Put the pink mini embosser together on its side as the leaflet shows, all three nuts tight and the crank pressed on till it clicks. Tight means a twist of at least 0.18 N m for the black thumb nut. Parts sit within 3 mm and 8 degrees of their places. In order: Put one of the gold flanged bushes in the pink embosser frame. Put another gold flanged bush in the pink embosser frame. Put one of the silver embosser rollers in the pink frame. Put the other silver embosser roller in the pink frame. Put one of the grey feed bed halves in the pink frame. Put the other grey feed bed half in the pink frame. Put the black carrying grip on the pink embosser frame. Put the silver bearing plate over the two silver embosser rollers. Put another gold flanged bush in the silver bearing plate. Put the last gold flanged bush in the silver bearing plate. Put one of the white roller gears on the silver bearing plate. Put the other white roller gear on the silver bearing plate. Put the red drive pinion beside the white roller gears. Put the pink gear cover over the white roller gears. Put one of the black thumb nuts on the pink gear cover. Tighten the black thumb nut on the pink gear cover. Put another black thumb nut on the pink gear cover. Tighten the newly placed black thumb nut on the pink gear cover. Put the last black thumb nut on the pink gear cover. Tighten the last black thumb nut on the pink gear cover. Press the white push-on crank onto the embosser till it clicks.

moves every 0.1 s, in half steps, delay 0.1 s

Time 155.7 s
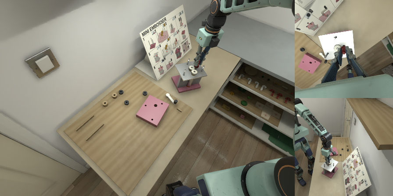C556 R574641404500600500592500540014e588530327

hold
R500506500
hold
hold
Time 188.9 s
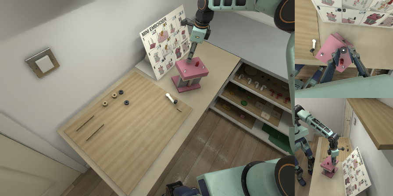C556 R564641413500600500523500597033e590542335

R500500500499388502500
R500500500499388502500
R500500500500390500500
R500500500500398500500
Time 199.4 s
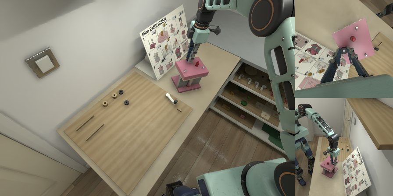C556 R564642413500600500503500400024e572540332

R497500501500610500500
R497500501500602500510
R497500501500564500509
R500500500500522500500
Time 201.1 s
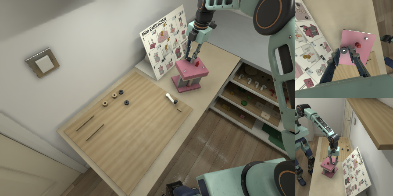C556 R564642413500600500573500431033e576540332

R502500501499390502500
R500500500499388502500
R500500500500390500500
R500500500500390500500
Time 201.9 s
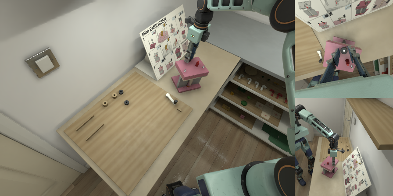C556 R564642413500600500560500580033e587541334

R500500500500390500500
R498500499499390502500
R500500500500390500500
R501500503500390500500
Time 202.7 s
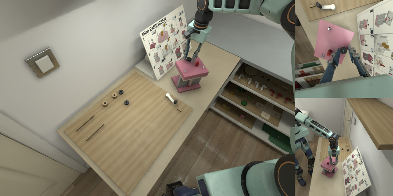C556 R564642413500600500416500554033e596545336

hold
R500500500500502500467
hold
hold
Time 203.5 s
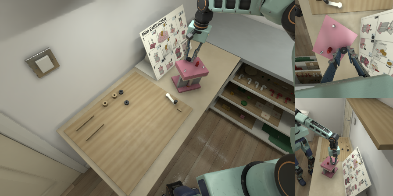C556 R564642413501600500411501546025e597546336

hold
R497500501502546501500e497496501
R497500501500592500500
R497500501500610500500
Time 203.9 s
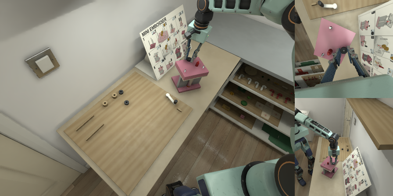C556 R564642413501600500424500565025e596545336

R497500501500610500500
R497500501500612500500
R497500501500612500500
R497500501501612498500
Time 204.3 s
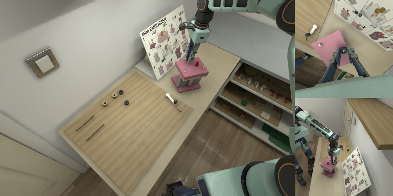C556 R564642413500600500497500600025e592543336

R497500501501610498500
R497500501500610500500
R497500501500610500500
R497500501500610500500
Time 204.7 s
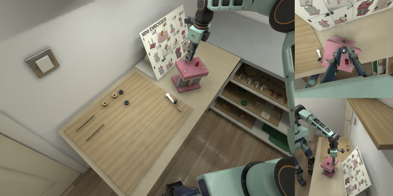C556 R564642413500600500572500569025e586541335

R498500499501612498500e481494497
R498500499501610498500
R498500499500610500500
R498500499500610500500
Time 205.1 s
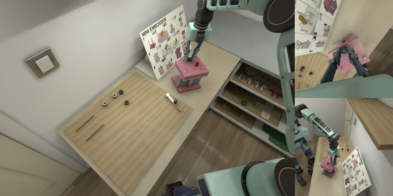C556 R564642413500600500600500493025e582540334

R498500499500612500500
R498500499501610498500
R498500499501610498500
R498500499500610500500
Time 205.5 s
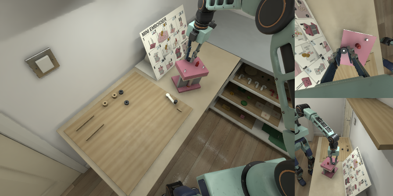C556 R564642413500600501561501421025e576540333

R498500499498610499500
R498500499498612499500
R498500499501610498500
R498500499501610498500
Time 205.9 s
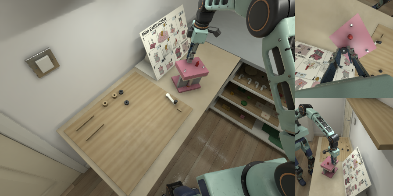C556 R564642413500600500482500402025e571540332

R498500499500602500500
R500498500500564500500
R500498500500524500500
hold
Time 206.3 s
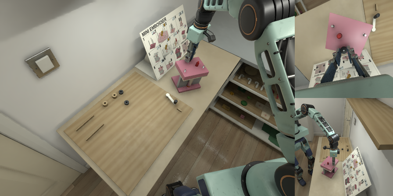C556 R564642413500600500431500428024e566541331

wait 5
R501496498
hold
hold
R501496498500524500500
R501496498500546500500
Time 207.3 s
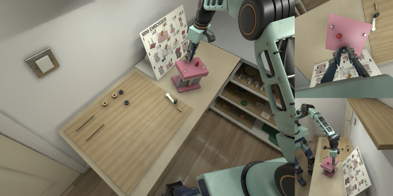C556 R564642413500600500429500430024e566541331

R501496498500552500500
R501496498500550500500
R501496498498534499500
hold
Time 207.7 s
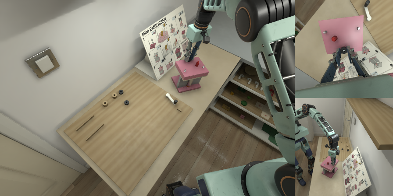C556 R564642413500600500409500458024e564542331

hold
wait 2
R498496499501504498510
R498496499500504500509
R501498498500502500500
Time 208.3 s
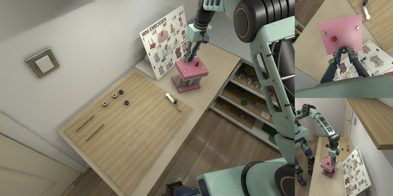C556 R564642413500600500408500461025e563542331

hold
R500502500
hold
hold
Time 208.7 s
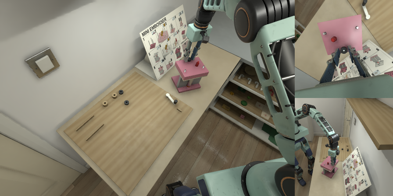C556 R564642413500600500408500462033e563542331

hold
hold
hold
R500502500
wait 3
R497474498
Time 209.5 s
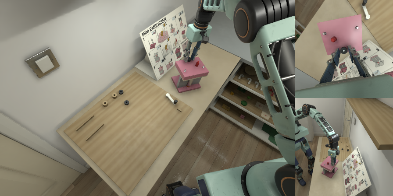C556 R564642413500600500408500462033e563542331

R491450496500496500510
R472450484500486500500
R450470471500476500500
R427496458500466500500
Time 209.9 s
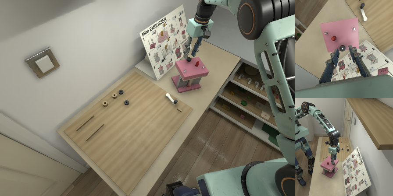C556 R561634411500600500410500457043e563538328

R412514448500458500500
R407526445498456499500
R405530444498454499500e471488476
R409536446500456500500
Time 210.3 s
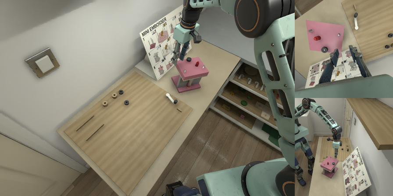C556 R543636401500600500426500433043e555532321

R413542447499458502500
R410546447499458502500
R414548449500458500500
R413548447500458500500
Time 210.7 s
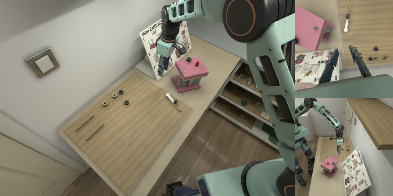C556 R524645389500600500452500412043e548532317

R415548448499458502500
R414548449499458502500
R412548448499460502500
R412548448500458500500
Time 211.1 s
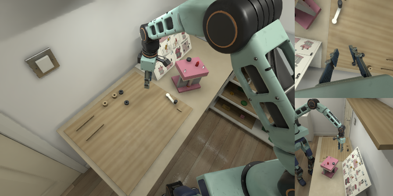C556 R505656377500600500482500402043e540537314

R416548449502458501500
R422544455501464503500
R435540461499468502500
R454528472500478500500
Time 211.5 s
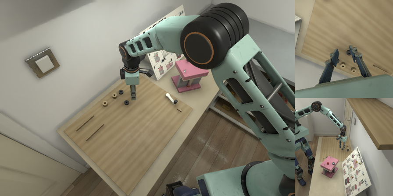C556 R486666366500600500513500401043e531544311

R471518483500486500500
R486508493
hold
hold
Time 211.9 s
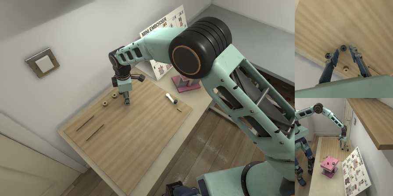C556 R479671361501600500525500403043e527549310

hold
hold
R499516502502500501500
R499534502
R499536502
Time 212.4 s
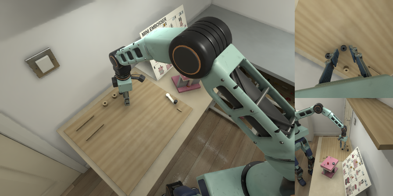C556 R479672362500600500525500403043e527549311

R500524500
R500510500
R500504500
hold
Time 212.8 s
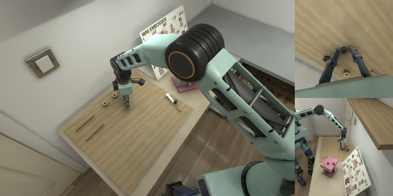C556 R479677362500600500525500403043e526553312

R500500500500500500460
R500500500500500500460
R500500500500500500460
R500500500500500500464
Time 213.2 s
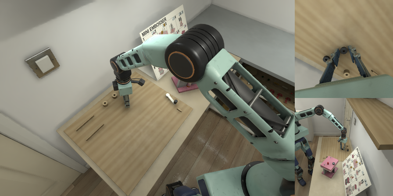C556 R479678362500600500525500403031e526553312

hold
hold
hold
hold
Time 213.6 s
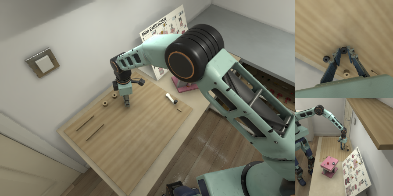C556 R479678362500600500525500403026e526553312

R506472502500494500500
R516446506500486500500
R537434513499466502500
R560440521500446500500
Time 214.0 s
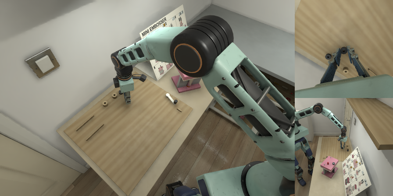C556 R481670363499600501532501405026e528548311

R578446528498432499500
R584452529498424499500
R587456532498422499500
R587456532498422499500e582464526
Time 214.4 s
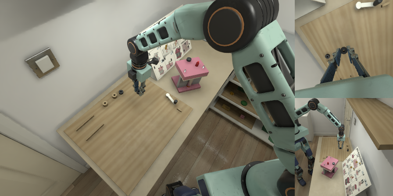C556 R498659369499600501576501435026e541536315

R587456532498422499500
R587456532500420500500
R585456531500420500500
R585454531501422498500
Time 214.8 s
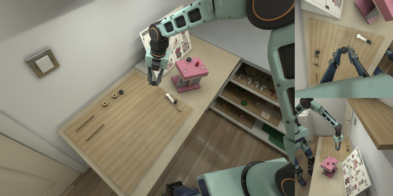C556 R517649376499600501599501488026e559528319

R587454532499422497500
R587456532498420499500
R587458532500420500500
R587460532500422500500
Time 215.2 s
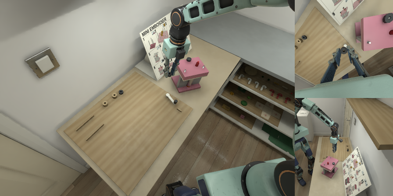C556 R536639383499600501589500546026e575523320

R585466531500422500500
R586472533500420500500
R585478531501420498500
R585478531501422498500
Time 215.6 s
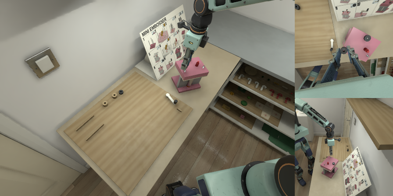C556 R555632390499600501547500588026e590522320

R585478531501422498500
R585482531500422500500
R578488528500430500500e559520506
R565498524501440498500
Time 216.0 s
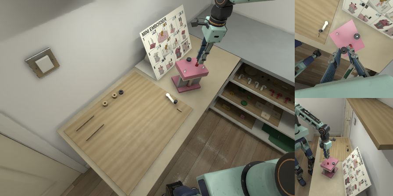C556 R574628397499600501491499600026e602524321

R547522517501456498500
R529544510500472500500
R514544504500488500500
R503530502501496498500
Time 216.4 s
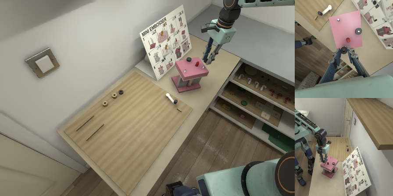C556 R583634400499600500463500593026e611529324

R500516500
R500508500
hold
hold
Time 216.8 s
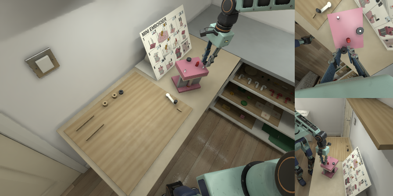C556 R583637401500600501462499592026e611531325

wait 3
R498506499
R498512496
R497514498
R497512501
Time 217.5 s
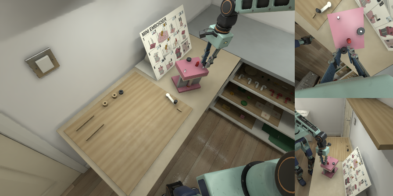C556 R583638400500600501462499592026e611531325

R497508501
R500504500
R498504499
hold
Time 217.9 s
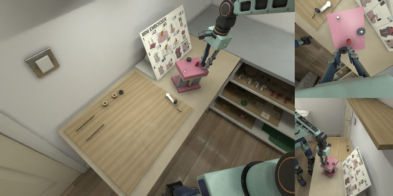C556 R582640400500600501462499592026e611532326

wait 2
R500502500
R500506500
R498508499
R498506499500504500500
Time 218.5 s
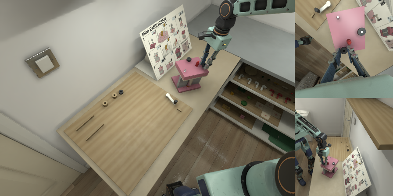C556 R582641400500600501462499592026e611533326

R498504499500516500500
R498502499501534503500
R498502499499564502500
R498502499500592500500
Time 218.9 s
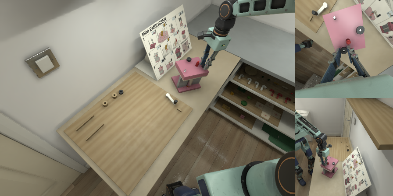C556 R582641400500600501474499597026e610532326

R498502499500606500500
R498502499499608502500
R498502499500608500500
R498502499498606499500
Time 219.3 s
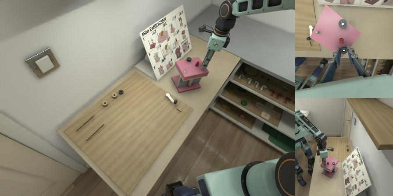C556 R582641400499600501547499588026e603529326

R498502499497606501500e476496501
R498502499499608502500
R498502499499608502500
R498502499499608502500
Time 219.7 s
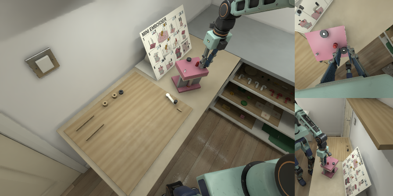C556 R582641400500600501596500528026e597528325

R498502499499608502500
R499502497499608502500
R499502497499606502500
R499502497499606502500
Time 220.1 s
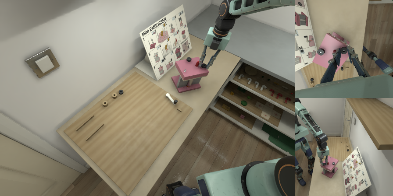C556 R582641400500600501586500449026e589527325

R499502497499606502500
R499502497500606500500
R499502497500606500500
R499502497500608500500e475502498
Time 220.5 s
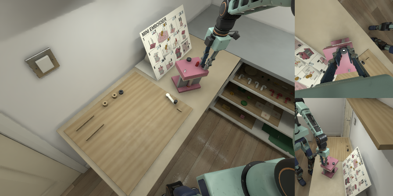C556 R582641400500600501523501403026e582527325

R499502497500608500500
R499502497500600500510
R499502497500562500507
R501502498500522500500
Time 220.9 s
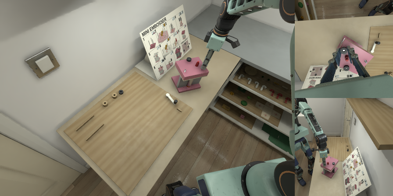C556 R582641400499600501447500415027e577528324

hold
hold
hold
R499492502500458500500
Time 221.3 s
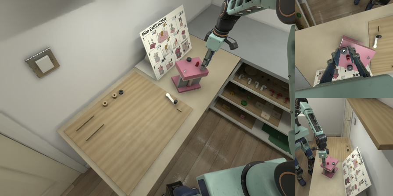C556 R582642400499600501439500421033e576528324

R499484502500414500500
R502480501500394500500
R500480500500388500500
R500482500500386500500
